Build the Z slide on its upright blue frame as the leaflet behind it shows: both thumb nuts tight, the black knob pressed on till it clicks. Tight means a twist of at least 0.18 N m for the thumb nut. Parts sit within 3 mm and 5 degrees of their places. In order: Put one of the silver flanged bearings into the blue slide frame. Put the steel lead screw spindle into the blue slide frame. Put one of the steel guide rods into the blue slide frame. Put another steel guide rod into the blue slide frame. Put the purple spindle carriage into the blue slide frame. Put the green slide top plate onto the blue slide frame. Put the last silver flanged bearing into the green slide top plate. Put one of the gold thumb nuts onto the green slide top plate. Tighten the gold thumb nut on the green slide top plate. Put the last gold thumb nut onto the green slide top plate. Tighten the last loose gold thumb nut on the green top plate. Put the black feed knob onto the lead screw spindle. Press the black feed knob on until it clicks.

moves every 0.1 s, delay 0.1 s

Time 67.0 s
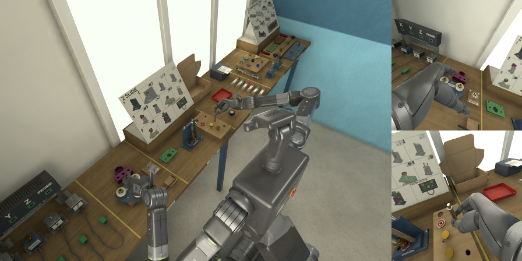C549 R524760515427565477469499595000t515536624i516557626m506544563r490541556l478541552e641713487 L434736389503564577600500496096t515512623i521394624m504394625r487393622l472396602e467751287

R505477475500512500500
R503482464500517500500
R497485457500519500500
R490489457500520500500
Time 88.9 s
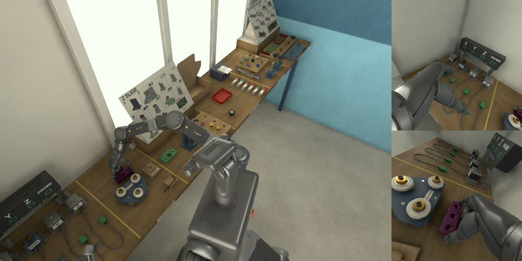C549 R395782422519597482430500428064t515494624i515604624m507544574r490540566l479539560e473711446 L390736311477564573595500531096t515512623i521394624m504394625r487393622l472396602e457751228

Rt501540500i501459503r500500497l501500497
Rt502544498i502456501m500500497
Rt502546496i503455500m500500497r500500497l501501497
Rm500500497r500500497
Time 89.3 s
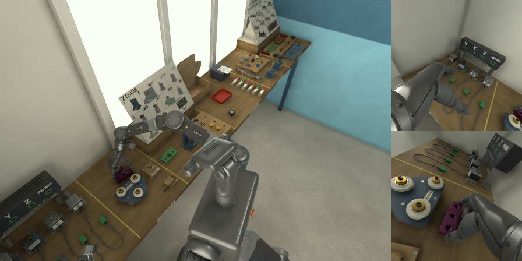C549 R395782422518597482430500428062t515495624i515601625m507544570r490540563l479540556e473711446 L390736311477564573595500531096t515512623i521394624m504394625r487393622l472396602e457751228

Rm500500497l500500498
R502498500m500500497r500500497l500500498
R502495500
R501490501i501456501m500500497r500501497l500501498
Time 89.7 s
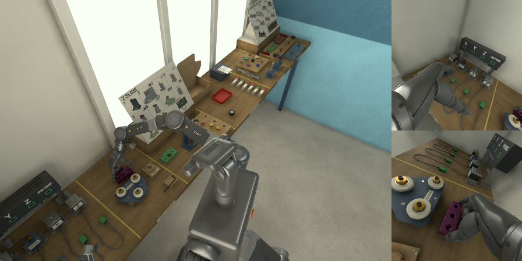C549 R395782422519597482430500428062t515495624i516601625m507544567r490540559l479540554e474711446 L390736311477564573595500531096t515512623i521394624m504394625r487393622l472396602e457751228

R501483501
R503471499t503546497m500500497l500501498
R506454497t503544497m500501498r499501499
R509452494500496500500i503453501
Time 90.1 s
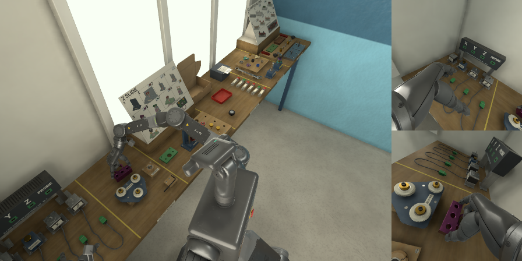C549 R396771421519597482430500428062t515497624i514603624m507544564r490541557l478541552e476704448 L390736311477564573595500531096t515512623i521394624m504394625r487393622l472396602e458751228

R511463492500490500500
R512480492500484500500r500501499
R510487493499481500500
R511489492499480500500
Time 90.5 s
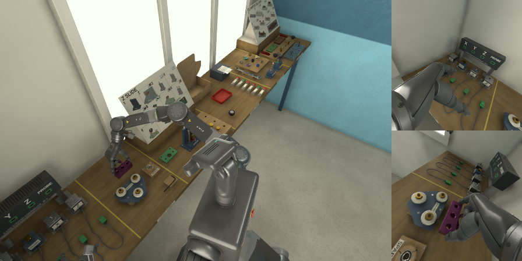C549 R400761419521597486442500418062t515497624i515603625m507545563r490542556l478541551e476699448 L391736311477564573595500531096t515512623i521394624m504394625r487393622l472396602e458751228

R514489490500480500500
R516487489500479500500
R517487488500479500500
R517487488500479500500
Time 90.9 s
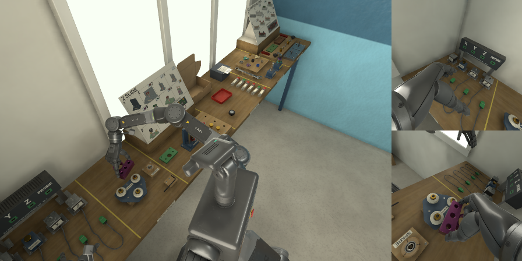C549 R406757414524597493471500404062t515497624i515603625m507545563r490542556l478541551e473699444 L391736311476564573595500531096t515512623i521394624m504394625r487393622l472396602e458751228

R517487489500479500500t504544497i501454501r500501500
R517487489500479499500
R517488488500480499500
R517487488500480500500e496492492
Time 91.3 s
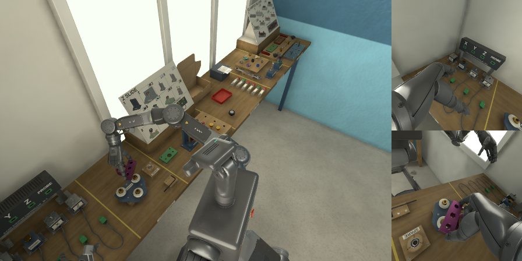C549 R412753410526597500500500400062t516497624i513602624m507545563r490543556l478541551e472696441 L390736311477564573595500531096t515512623i521394624m504394625r487393622l472396602e458751228

R517487489499479500500e497491491
R517487489500479500500e495490490
R518488489500480499500e498491492
R517487489500480500500e498490492
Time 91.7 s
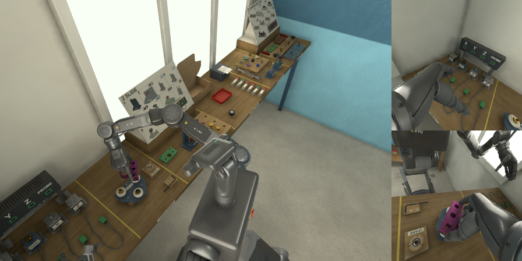C549 R418749406525597507525500403062t516497624i513602624m507545563r490543556l478541551e471693438 L390736311477564573595500531096t515512623i521394624m504394625r487393622l472396602e458751228

R518488489500480500500t501544496i504454501
R518486489500479500500
R518486489500479500500
R517488489500480499500
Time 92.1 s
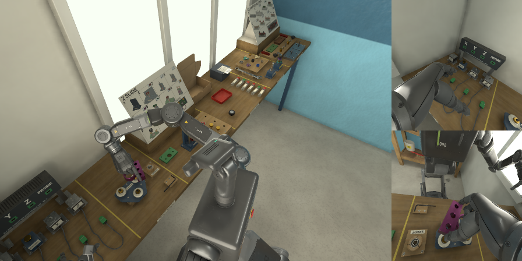C549 R425744401521597514555501416062t516497624i515602625m507545563r490543556l478541551e471688435 L390736311477564573595500531096t515512623i521394624m504394625r487393622l472396602e457751228

R517488488500480499500
R518487489499480500500
R518487489499479500500
R518487490500479500500
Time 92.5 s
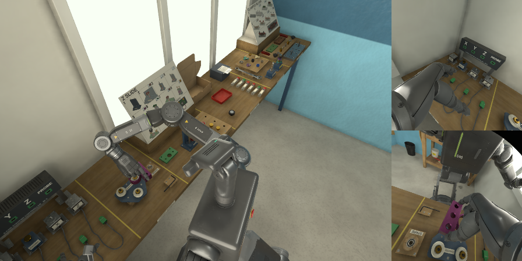C549 R431740398517597519574500432062t516497624i515602625m507545563r490543556l478541551e470686433 L390736311477564573595500531096t515512623i521394624m504394625r487393622l472396602e457751228

R518488489500480500500
R518487489500480500500
R518487489500480500500
R518487490500479500500
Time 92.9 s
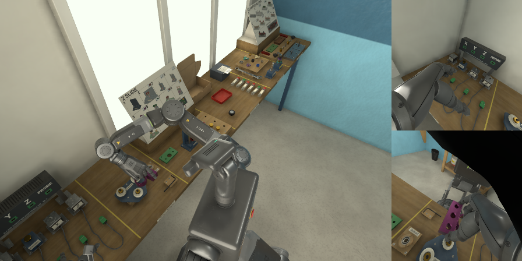C549 R437735393511597523590500456062t515497624i515602625m507545563r490543556l478541551e471681431 L390736311477564573595500531096t515512623i521394624m504394625r487393622l472396602e457751228

R518487490500480499500
R516489491500482499500e502489492
R513490492500485500500e502490493
R509493495500490500500e501493495
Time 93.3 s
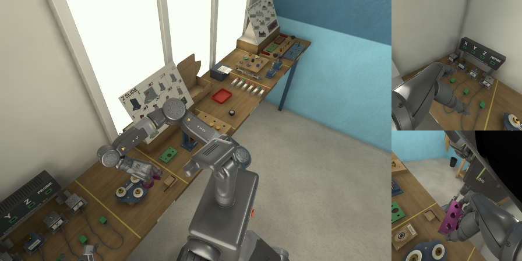C549 R443731389505597525598500482062t515497624i515602625m507545563r490543556l478541551e472677429 L391736311477564573595500531096t515512623i521394624m504394625r487393622l472396602e457751228

R505496498
hold
R501498501500500500500
R501498501t501544497
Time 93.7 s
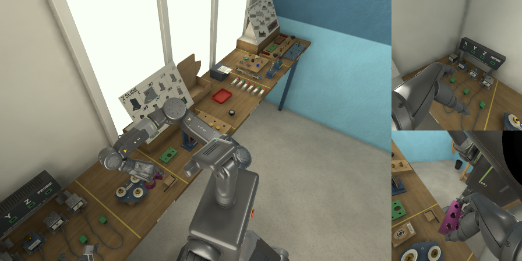C549 R445730388503597526599500488062t515497624i515602625m507545563r490543556l478541551e472676428 L391736311477564573595500531096t515512623i521394624m504394625r487393622l472396602e458751228

hold
B497493493
B492482482
B485470469
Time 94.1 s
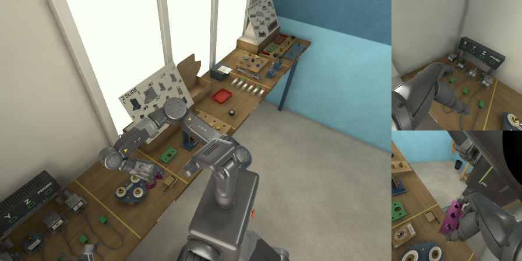C549 R447730391504596526599499486062t514497624i515602625m507545563r490543556l478541551e477676431 L391737316479564574596499528096t515512623i521394624m504394625r487393622l472396602e457751232

B480460459
B475451450
B473447446
B471445443
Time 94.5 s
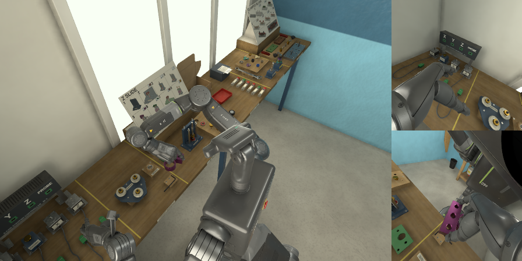C549 R475730418507597525596500472062t514497624i515602625m507545563r490543556l478541551e508675451 L408736350489564576599500514096t515512623i521394624m504394625r487393622l472396602e460751256

B472447444
B474452449
B478458456
Rt504544497 B484467466
